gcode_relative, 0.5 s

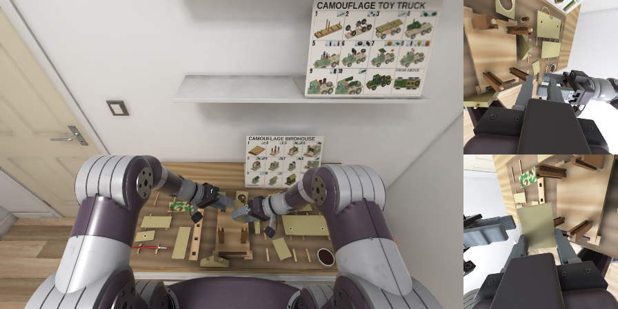R 362 -26 216, 8 73 -68, 10 -68 -72, 54. L 390 28 257, 11 -74 -66, -9 -67 73, 30. Base. Camera 24 1 863, 73 1 -69, 2 -100 0

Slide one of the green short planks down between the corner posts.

T1 G91 G1 X0.0 Y0.0 Z0.0 A0.0 B0.0 C0.0 S43.9
T2 G91 G1 X0.7 Y-18.6 Z-14.7 A-0.5 B0.0 C0.0 S30.4
